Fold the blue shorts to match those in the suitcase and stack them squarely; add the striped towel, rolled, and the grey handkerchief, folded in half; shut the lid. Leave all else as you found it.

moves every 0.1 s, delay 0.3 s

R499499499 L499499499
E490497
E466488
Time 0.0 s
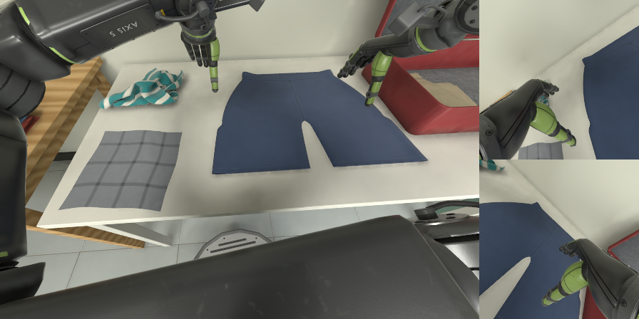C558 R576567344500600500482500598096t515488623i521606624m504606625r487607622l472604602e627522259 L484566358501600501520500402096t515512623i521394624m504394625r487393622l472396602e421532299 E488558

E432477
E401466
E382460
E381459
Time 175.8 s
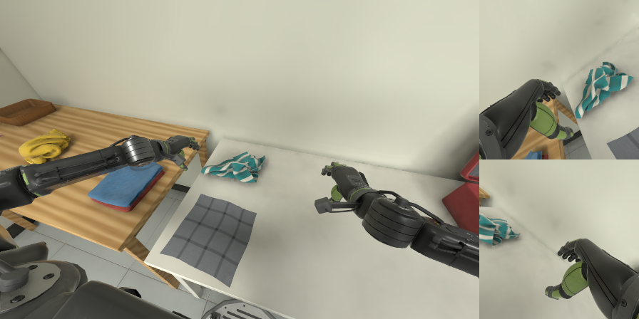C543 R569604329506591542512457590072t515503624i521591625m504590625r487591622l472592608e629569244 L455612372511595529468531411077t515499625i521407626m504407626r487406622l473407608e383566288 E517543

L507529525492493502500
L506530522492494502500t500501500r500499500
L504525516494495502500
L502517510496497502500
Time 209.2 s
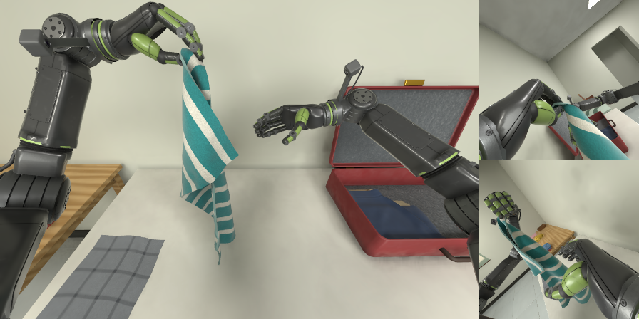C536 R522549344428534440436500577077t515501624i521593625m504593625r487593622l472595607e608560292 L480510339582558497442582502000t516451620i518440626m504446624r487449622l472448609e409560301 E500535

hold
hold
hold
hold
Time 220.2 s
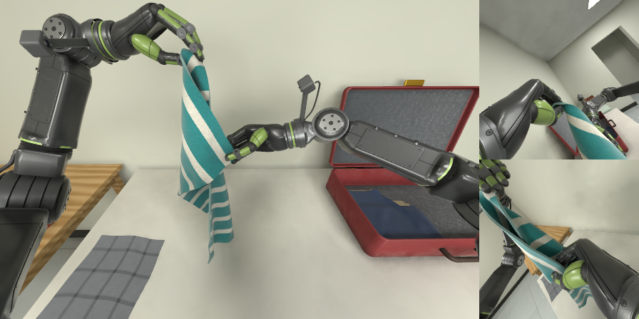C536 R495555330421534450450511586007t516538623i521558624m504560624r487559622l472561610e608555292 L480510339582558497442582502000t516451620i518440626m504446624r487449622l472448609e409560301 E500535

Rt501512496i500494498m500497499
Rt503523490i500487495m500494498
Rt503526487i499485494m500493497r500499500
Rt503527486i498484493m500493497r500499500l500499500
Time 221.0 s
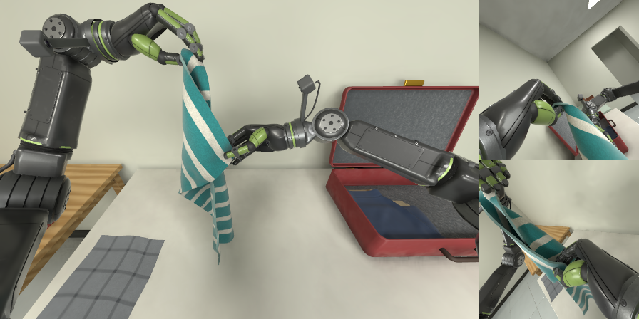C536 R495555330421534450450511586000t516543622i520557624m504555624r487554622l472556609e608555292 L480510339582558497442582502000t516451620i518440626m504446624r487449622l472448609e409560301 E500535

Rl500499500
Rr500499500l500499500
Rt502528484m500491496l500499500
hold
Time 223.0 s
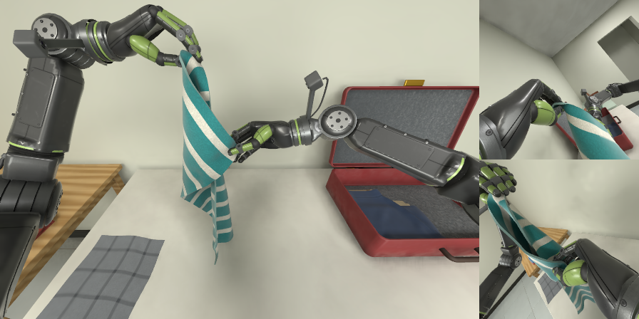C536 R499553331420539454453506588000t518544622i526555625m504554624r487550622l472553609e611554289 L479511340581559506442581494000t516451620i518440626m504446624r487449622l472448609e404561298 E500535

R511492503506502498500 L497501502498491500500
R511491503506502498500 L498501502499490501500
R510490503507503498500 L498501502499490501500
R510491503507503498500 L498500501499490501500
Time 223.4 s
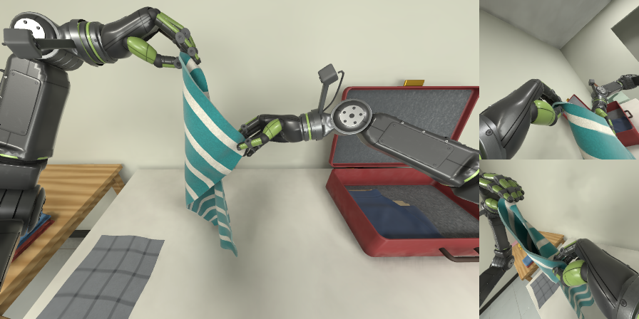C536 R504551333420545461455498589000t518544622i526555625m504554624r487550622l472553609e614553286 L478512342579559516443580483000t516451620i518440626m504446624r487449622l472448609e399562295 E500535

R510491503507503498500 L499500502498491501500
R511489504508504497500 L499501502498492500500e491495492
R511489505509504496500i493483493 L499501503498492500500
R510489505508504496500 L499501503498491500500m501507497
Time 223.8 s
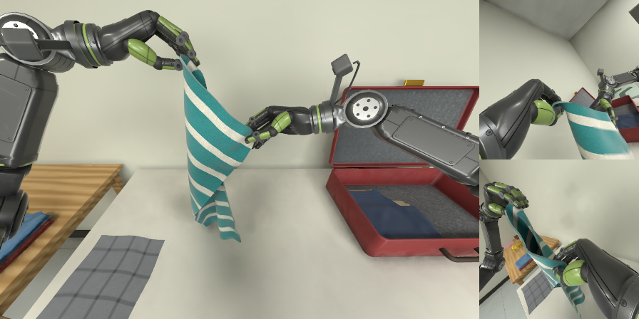C536 R509547335420551469459491591000t518544622i526555625m504554624r487550622l472553609e616551284 L476513344575561526445579473000t516451620i518440626m504446624r487449622l472448609e395560291 E500535

R509488505508504497500i496481492l500499500 L499501502498492500500
R510487505509504497500t504527485i500480491 L499500502498492500500
R510487506509504496500 L499500503498492501500i501524490
R509488506508505496500i497480491e501491496 L499500503498492500500
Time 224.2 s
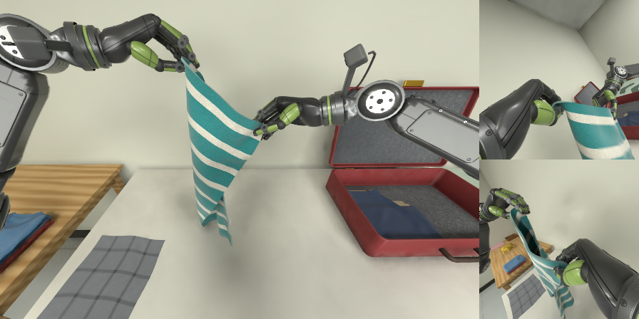C536 R513544339421558480464481591000t516545622i519557626m504554624r487550622l472553609e618548281 L476514346571562533449578464000t516451620i518441626m504446624r487449622l472448609e391558288 E500535

R508487506508505497500t502527485r500499500e501489495 L500501503498492500500t502476486
R508487506508504497500t502527485 L500500503499492500500m500506497r500501500
R508487507509504496500 L500500503499492500500
R507488507509505496500i500479491 L499500503498492500500
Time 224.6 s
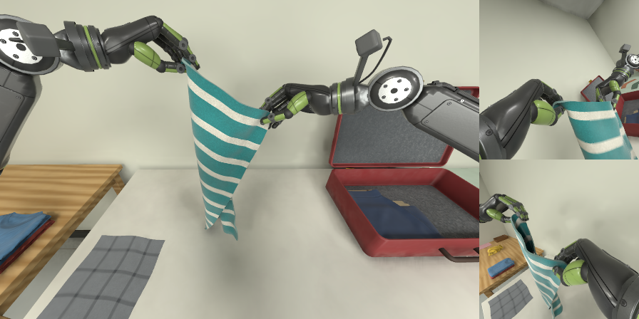C536 R517539342423564492468473591000t518546622i523556626m504554624r487550622l472552609e618545280 L475514348567563539453577457000t520451621i524441626m504448624r487449622l472448609e390556287 E500535

R506488506508505497500 L499500503498492500500t499475486
R505489505508504497500m501491496 L500500502498492500500
R505489505508505496500 L500500503498492500500l500501500
R504489504508506496500t501527484l500499500 L500500503499493500500e500493499
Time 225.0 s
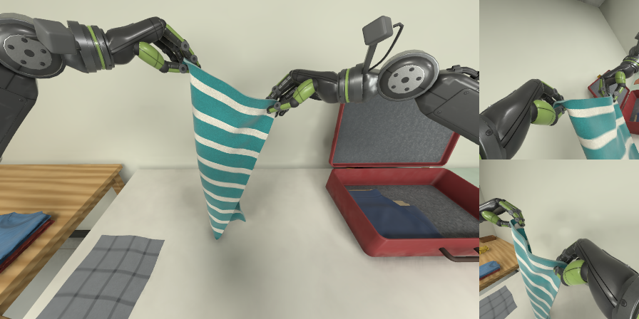C536 R521533346427568507473462588000t518546622i524557626m504554625r487549622l472552609e619541278 L475515350561564546459575448000t521451621i525442626m504449623r487450622l472448609e389554286 E500535

R503489504507506496500 L501500503499494500500
R503489505507506496500 L500499503499494499500
R503490505507506496500 L501500503499494499500
R503490505507506496500 L501500503499494499500
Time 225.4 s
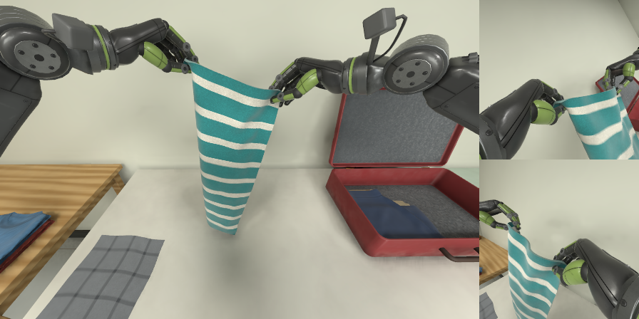C536 R523529349431570519476454586000t519546622i526556626m504553624r487549622l472552609e619538277 L475515352557565550465574443000t521451621i525441627m504449624r487450622l472448609e389552285 E500535

R503490505507506496500 L501500503499494499500
R503490505507506496500m500492496 L501499504499494499500
R502490504508506496500 L502500504498493500500
R502491504508506496500 L502500503498493500500
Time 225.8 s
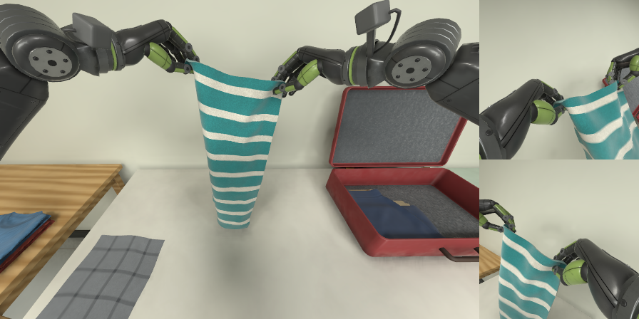C536 R525525353439572533481446582000t519546622i526556626m504553624r487549622l472551609e617535277 L475516354553565554472574438000t521451621i525441627m504449624r487450622l472449609e390550286 E500535

R501491505507506496500t501528485 L502499503499494499500
R501490505507506496500 L501499504499494499500
R500490505507506496500r500499500 L502499504499494499500
R500492505507506497500t500527484e496494502 L502499503499494499500
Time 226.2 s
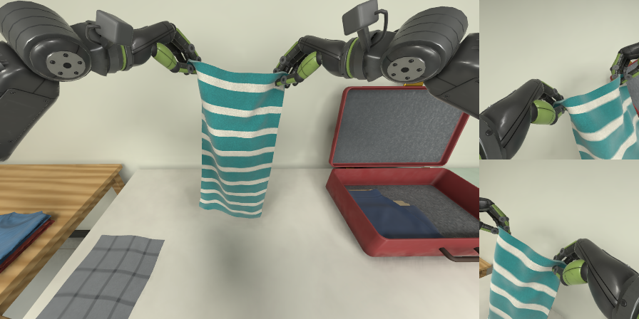C536 R526521356447571547485438577000t519546622i526556626m503551624r487549622l472551609e616532278 L475516357548566558479572434000t520451621i525441627m504449623r487450622l472449609e392549288 E500535

R500493503506504497500t500527484i493479491 L502499502499495500500
R500494501504503498500 L501499501500496500500
R500497500502502499500i494478490
Ri496477490 L500499499
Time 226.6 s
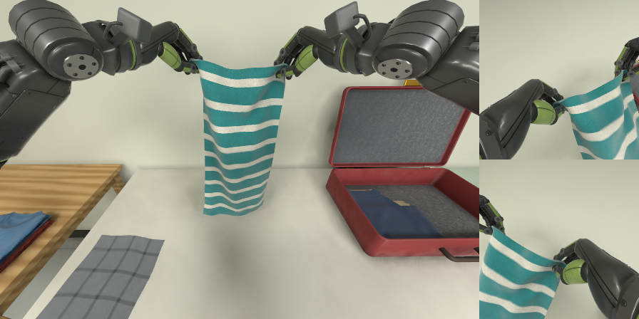C536 R527518359454569557488432572000t520547622i527557626m503551624r487549622l472551609e615531278 L476516359544567560485571432000t520451621i525441627m504449624r487450622l472449609e394548290 E500535

hold
hold
Rt502527484
hold
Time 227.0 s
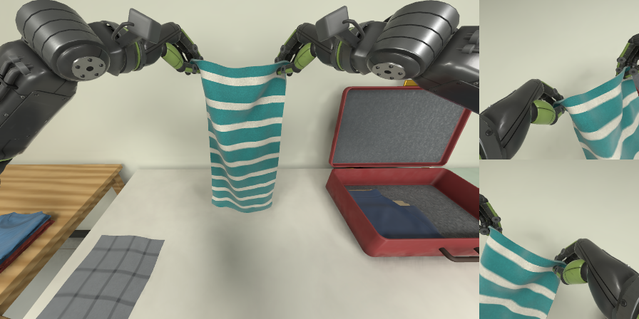C536 R527517360458567561488430570000t518547622i524557626m503551624r487548622l472551609e614530279 L476516359542567561488571431000t520451621i525441627m504449624r487450622l472449609e395547291 E500535

Rl500499500
hold
hold
hold
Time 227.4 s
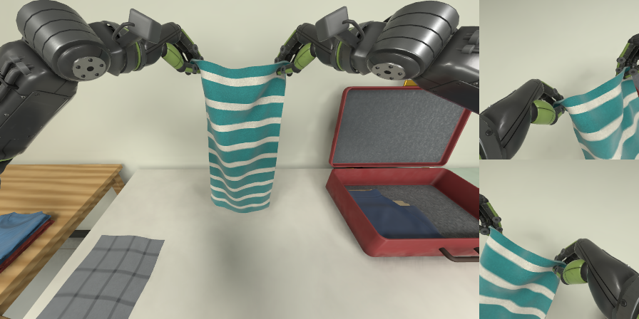C536 R527517360458567561488430570000t518547622i524557626m503551624r487548622l472551609e614530279 L476516360542567561488571431000t520451621i525441627m504449624r487450622l472449609e395547291 E500535

hold
hold
hold
hold
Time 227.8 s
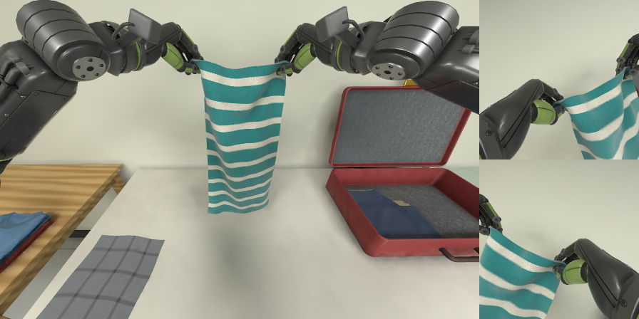C536 R527517360458567561488430570000t518547622i524557626m503551624r487548622l472550609e614530279 L476516360542567561488571431000t520451621i525441627m504449624r487450622l472449609e395547291 E500535

hold
hold
hold
hold
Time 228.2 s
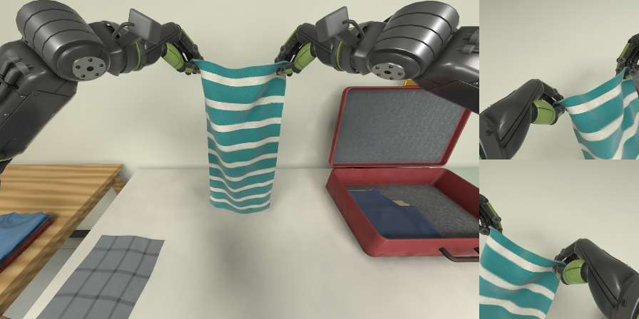C536 R527517360458567561488430570000t518547622i524557626m503551624r487548622l472550609e614530279 L476516360542567561488571431000t520451621i525441627m504449624r487450622l472449609e395547291 E500535

hold
hold
hold
hold
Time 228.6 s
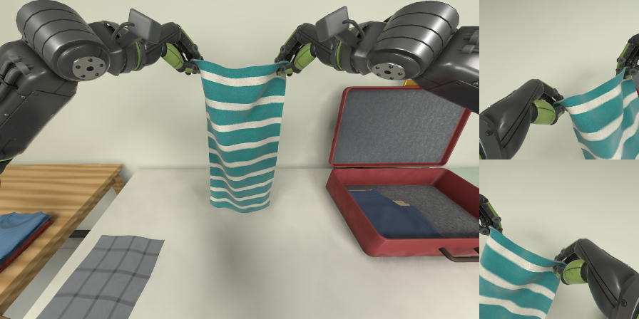C536 R527517360458567561488430570000t518547622i524557626m503551624r487548622l472550609e614530279 L476516360542567561488571431000t520451621i525441627m504449624r487450622l472449609e395547291 E500535

hold
hold
hold
hold
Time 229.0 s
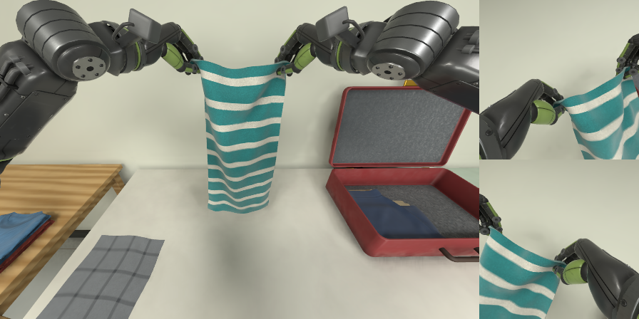C536 R527517360458567561488430570000t518547622i524557626m503551624r487548622l472550609e614530279 L476516360542567561488571431000t520451621i525441627m504449624r487450622l472449609e395547291 E500535

hold
hold
hold
hold
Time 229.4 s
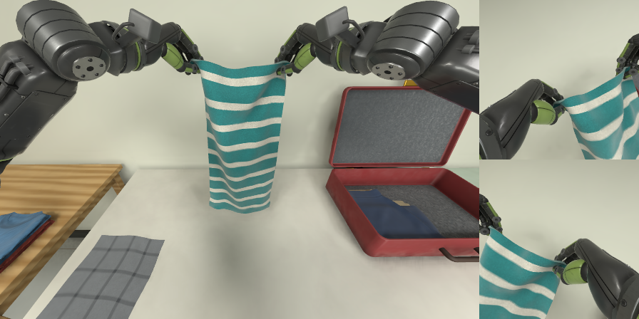C536 R527517360458567561488430570000t518547622i524557626m503551624r487548622l472550609e614530279 L476516360542567561488571431000t520451621i525441627m504449624r487450622l472449609e395547291 E500535

hold
hold
hold
hold
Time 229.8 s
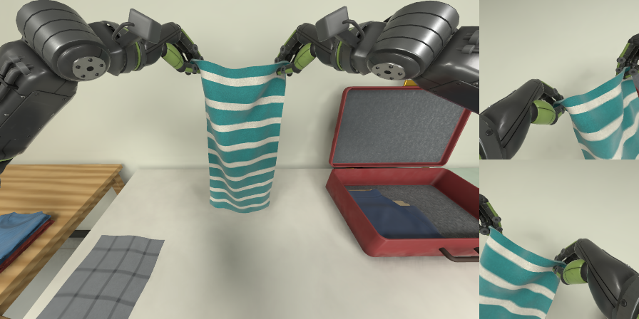C536 R527517360458567561488430570000t518547622i524557626m503551624r487548622l472550609e614530279 L476516360542567561488571431000t520451621i525441627m504449624r487450622l472449609e395547291 E500535

hold
hold
hold
hold
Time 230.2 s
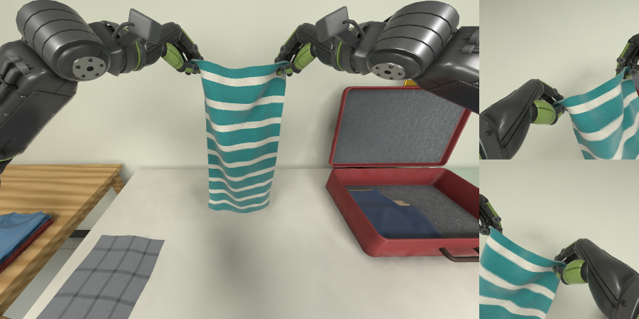C536 R527517360458567561488430570000t518547622i524557626m503551624r487548622l472550609e614530279 L476516360542567561488571431000t520451621i525441627m504449624r487450622l472449609e395547291 E500535

hold
hold
hold
R500499504501500500500 L500499504
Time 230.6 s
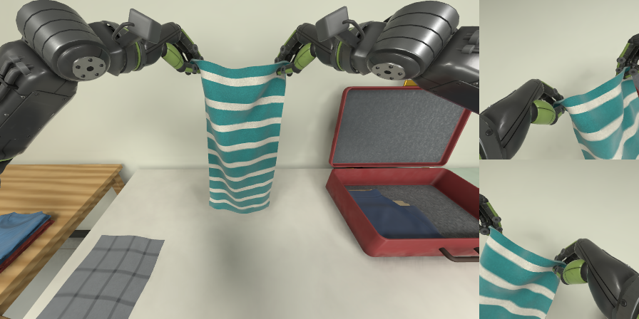C536 R527517360458567561488430570000t518547622i524557626m503551624r487548622l472550609e614530279 L476516360542567561488571431000t520451621i525441627m504449624r487450622l472449609e395547291 E500535

R501499511502501500500 L499499510501499500500
R501500518502501500500 L499500518502499500500
R500500522503501500500 L499500523503498500500
R501499524504502500500 L499500524503498500500
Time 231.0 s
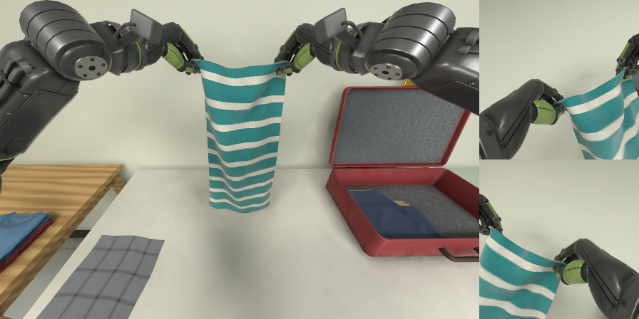C536 R527517362458567562489429569000t518547622i524557626m503551624r487548622l472550609e613530280 L476516362542566562488572431000t520451621i525441627m504449624r487450622l472449609e396547292 E500535

R501499524504502500500 L498500524503498500500
R501499523504501500500e490500510 L499500523503499500500
R501499523504501500500 L499499524504499500500
R501499523504502500500 L499500524504498500500e508501506
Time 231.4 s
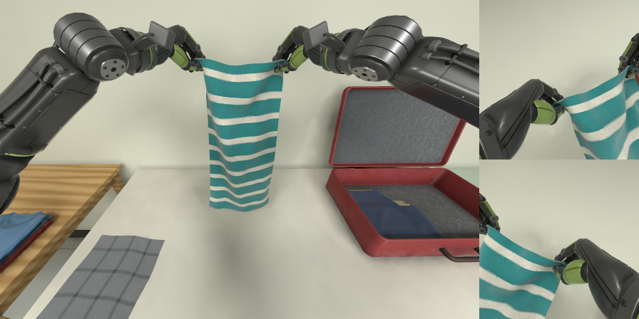C536 R527517373460564565490426566000t518547622i524557626m503551624r487548622l472550609e610532284 L475517373540564565489574434000t520451621i525441627m504449624r487450622l472449609e399549294 E500535

R500501524503502500500 L499501524503498500500
R500501524503502500500 L500500524503498500500
R500500524504502500500 L499501524504498500500
R501500524504502500500 L499500523504498500500
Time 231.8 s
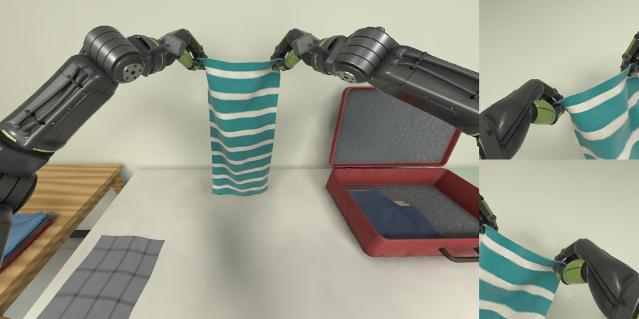C536 R528517383461561569490423563000t518547622i524557626m503551624r487548622l472550609e607532287 L475518383539562569490577437000t520451621i525441627m504449623r487450622l472449609e402550297 E500535

R501500524504501500500 L499500523504498500500
R500501523504501500500 L500501523503499500500
R500502523503501500500 L500503524503500499500
R500504524503500500500 L499504524503500499500
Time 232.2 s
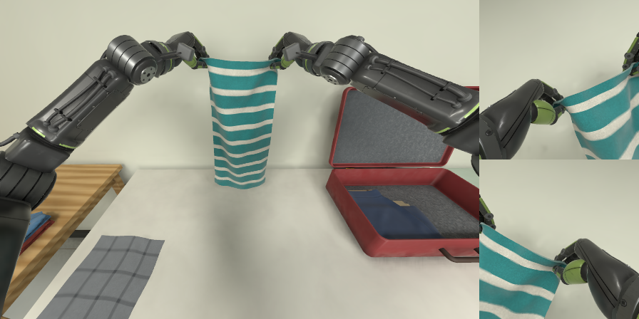C536 R528518395463557573491420559000t518547622i524557626m503551624r487548622l472550609e600535294 L474518395536558573492580441000t520451621i525441627m504449623r487450622l472449609e409551300 E500535

R500505524503500501500 L499506523503499499500
R500507523503500501500 L500506522503499499500
R501507522503501501500 L500507522503500500500
R501509522503501500500 L500508522504500500500
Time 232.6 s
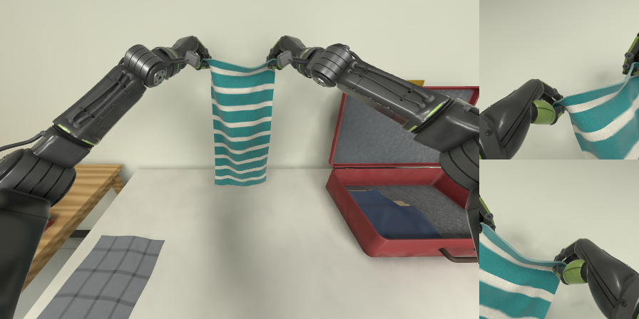C536 R528520406463554575492417556000t518547622i524557626m503551624r487548622l472550609e593538298 L474521406537555575492582444000t520451621i525441627m504449623r487450622l472449609e415552304 E500535

R500508521503500500500 L500508521
R499507517503500501500 L500507517502500499500
R499505511 L500503511502500499500
R500502505 L500501504
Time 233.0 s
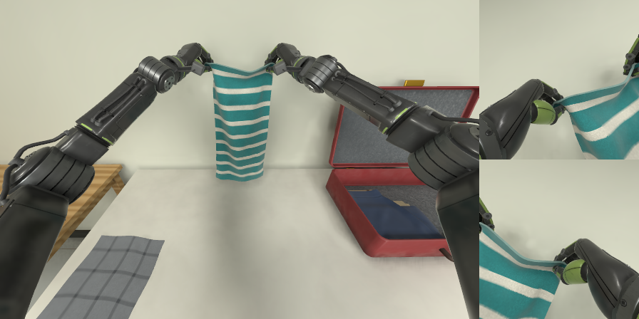C536 R528524416463552577492415553000t518547622i524557626m503551624r487548622l472550609e588540302 L474524416537552577492584447000t520451621i525441627m504449623r487450622l472449609e419552305 E500535

L500499499
hold
hold
hold
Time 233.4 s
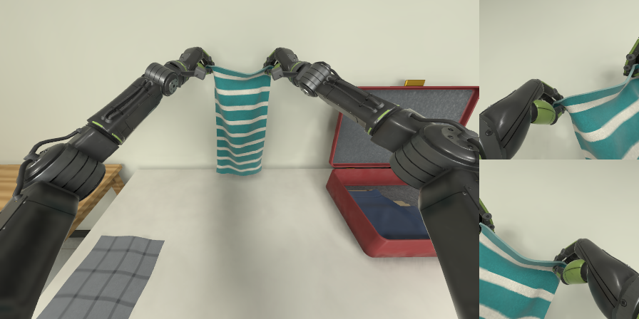C536 R528526421462550578493414551000t518547622i524557626m503551624r487548622l472550609e582541304 L474526420537550578493585448000t520451621i525441627m504449623r487450622l472449609e424551307 E500535

hold
hold
R500499496 L501499496
R500499496 L501499496
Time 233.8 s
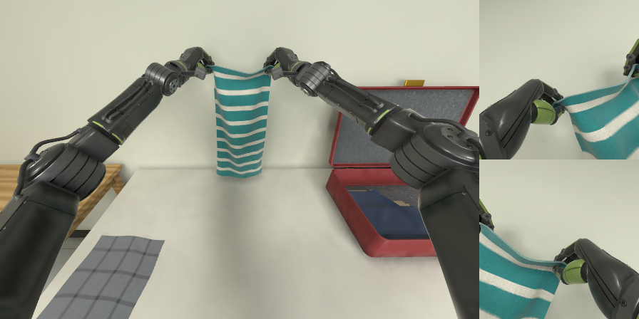C536 R528526421463550578493414551000t518547622i524557626m503551624r487548622l472550609e582541304 L474526420537550578493585448000t520451621i525441627m504449623r487450622l472449609e424551307 E500535

hold
hold
hold
hold
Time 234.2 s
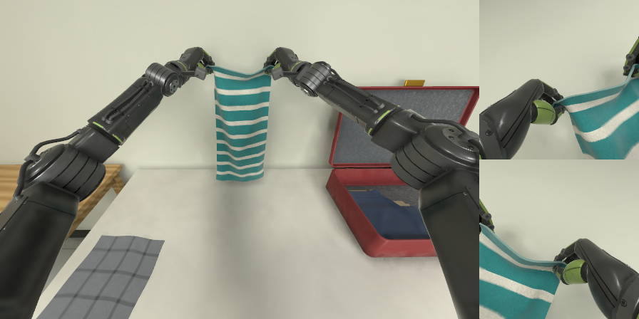C536 R528526420463550578493414551000t518547622i524557626m503551624r487548622l472550609e582542304 L475526420537550578493585448000t520451621i525441627m504449623r487450622l472449609e424552307 E500535

hold
R499505495 L500504494
R499512491500500499500 L500511491
R500519487499500499500e513516498 L499519488500500501500
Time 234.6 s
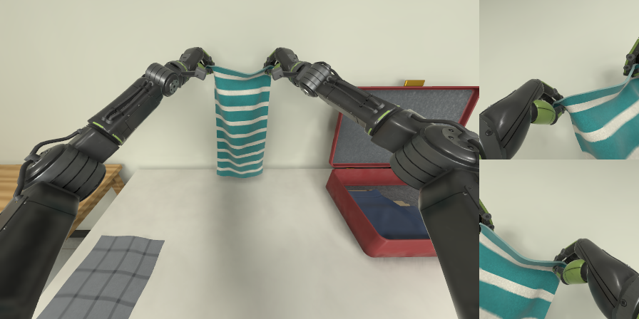C536 R528526420463550578493414551000t518547622i524557626m503551624r487548622l472550609e582542304 L474526420537550578493585448000t520451621i525441627m504449623r487450622l472449609e424552307 E500535

R501521483498500500500e516519497 L500522484499500501500e486521497
R501523480498500500500e518522495 L500523481498500500500e485522494
R500522478498500500500e517521494 L501521479498500500500e487521494
R500521477498500499500e517520492 L500522479498500500500
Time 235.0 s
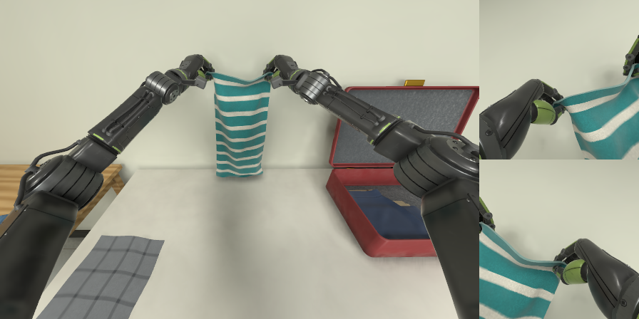C536 R528533416463551577492415553000t518547622i524557626m503551624r487548622l472550609e588549303 L474533416537551578492585448000t520451621i525441627m504449623r487450622l472449609e419560305 E500535

R500521477498500499500 L500522479498500500500
R500521478498499500500 L500522479498500500500
R500522478498499500500 L500522479497500500500
R500522478497500499500 L500522479497500501500
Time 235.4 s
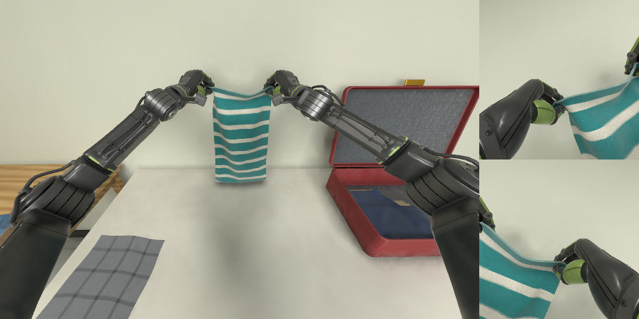C536 R528542408464554576492417555000t518547622i524557626m503551624r487548622l472550609e595556301 L474542408536553576493583445000t520451621i525441627m504449623r487450622l472449609e414567303 E500535

R500521478497500499500 L501521479497501501500
R500521478497500500500 L500522479497501500500
R499522478497500500500 L500522479497500500500
R500522479497500499500 L500522479497500501500
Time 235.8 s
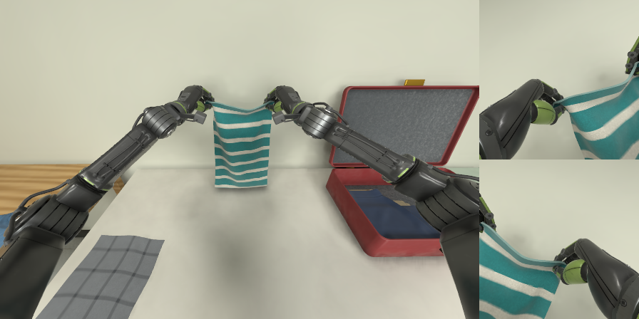C536 R528552399464557574491419558000t518547622i524557626m503551624r487548622l472550609e601564297 L474552400536556575492581442000t520451621i525441627m504449623r487450622l472449609e409576299 E500535

R500521479497500499500e509509491 L501521479497500500500
R500521478e510508490 L500521479497500500500
R499521478498499500500e509509490 L500521478
R500522478497499499500 L499522478498500501500
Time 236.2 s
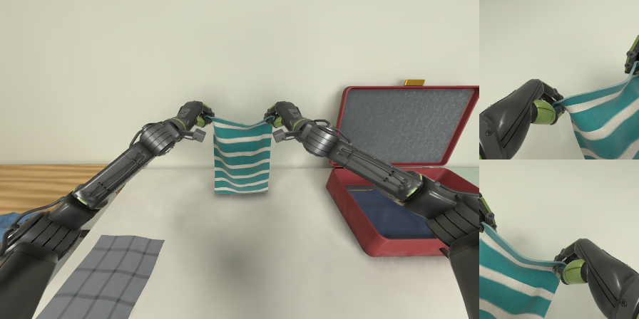C536 R528563389464560571491422562000t518547622i524557626m503551624r487548622l472550609e607571292 L474564390536560572492578438000t520451621i525441627m504449623r487450622l472449609e404585293 E500535

R500521478497500499500 L500522479497500501500
R500521478497500500500 L500522479496500500500
R500521478497500500500 L500521479497500500500e492508488
R500522478497500499500 L500521479497500501500
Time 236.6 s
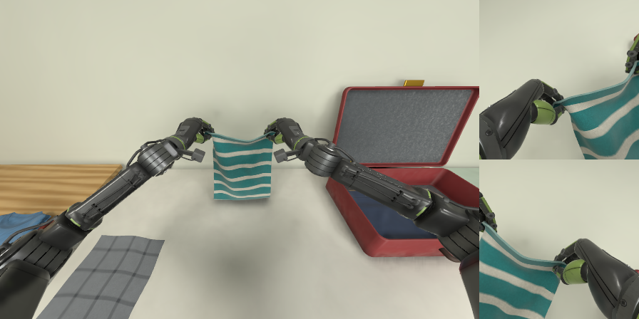C536 R528574379464563569490424564000t518547622i524557626m503551624r487548622l472550609e611576287 L474574381535563569491576436000t520451621i525441627m504449623r487450622l472449609e400591287 E500535

R500522479497500499500 L500521479497500501500
R500521479496500499500 L500521479496500500500
R500521478496500499500 L500522479496500500500
R500521478496500500500 L500522479496500501500
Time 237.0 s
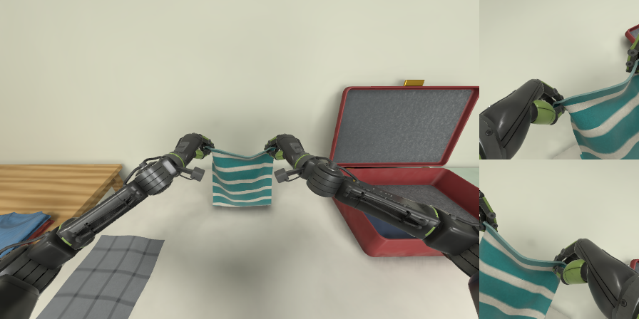C536 R528583370465566566490427568000t518547622i524557626m503551624r487548622l472550609e614580282 L474583372535566567490573432000t520451621i525441627m504449623r487450622l472449609e397595281 E500535

R499522478496500500500e505505491 L500522479496500501500
R500522479496500499500 L500521479497500500500
R500521479497500499500 L500521479497500500500
R500521478496500499500 L500521479496500500500
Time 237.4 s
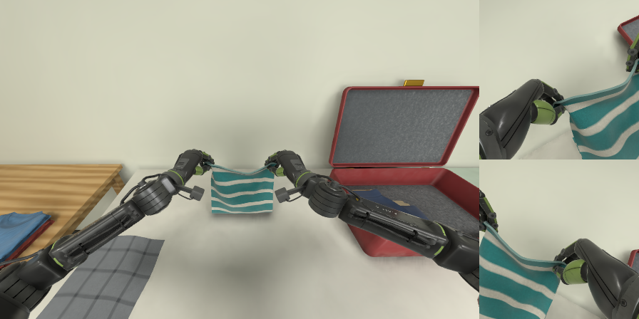C536 R528594361465570562490431572000t518547622i524557626m503551624r487548622l472550609e616584278 L474594363534570563490569428000t520451621i525441627m504449623r487450622l472449609e394600275 E500535

R500521479496500499500 L500521479496500501500
R500521479496500500500 L500522479496500501500
R500522479496499500500 L500522479496500500500e494503486
R500521479497500499500 L500521479496500500500e494503486
